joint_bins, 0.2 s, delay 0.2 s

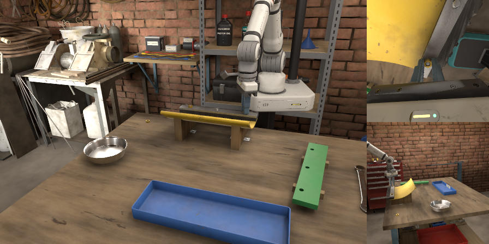R joints 22 26 101 0 53 -122, 549 -197 99, 0 0 -100, -98 -18 0, 16. Torso joints 421. Base. Camera 1567 -335 529, -90 -9 -43, -8 100 -4

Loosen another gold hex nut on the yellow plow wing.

128 128 128 128 128 102 72 128 128 128 128
